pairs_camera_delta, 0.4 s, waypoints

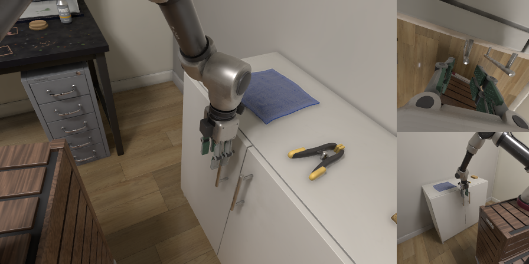R 45 62 732, -8 73 68, 44 64 -63, 45. Camera 1303, 6 -72 -69

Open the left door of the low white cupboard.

position x=+17 y=+20 z=+38 rotation rx=+0.7 ry=+0.3 rz=-0.9
